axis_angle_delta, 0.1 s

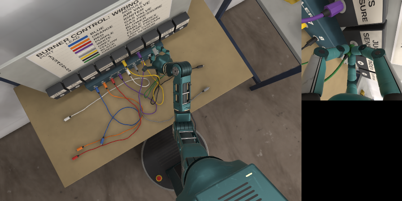R 597 -156 182, 86 -15 -50, 25 -73 64, 9, tips 0 -15 151, 7 4 149, -13 8 152. Base. Camera 269 62 1281, 11 -6 -99, -51 -86 0

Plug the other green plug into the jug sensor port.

position: 0.5 0.0 0.0; rotation: 0.79 -0.57 -0.23 0.4; gripper: 0.0; thumb: 0.0 0.8 -0.3; index: -0.3 -0.2 -0.2; middle: 0.9 -0.8 -0.5
base: 0.0 0.0 0.0
